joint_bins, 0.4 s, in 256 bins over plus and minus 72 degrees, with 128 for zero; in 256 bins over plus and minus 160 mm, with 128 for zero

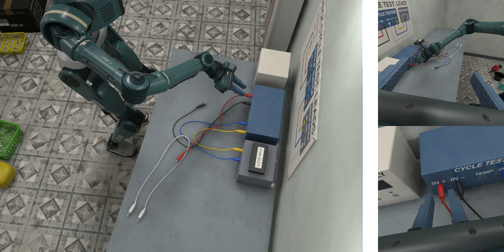R joints 82 28 -103 82 -148 53 81, 669 -134 898, 78 0 -63, 0 -100 0, 25. L joints 28 39 20 122 -66 89 -34, 372 218 1183, 26 -94 -22, -96 -22 -19, 110. Torso joints 385. Base. Camera 659 -950 2043, -12 47 -88, 97 23 -1

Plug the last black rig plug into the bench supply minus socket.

133 157 123 162 125 117 119 65 129 128 128 128 128 128 128 255 127 128 128 128
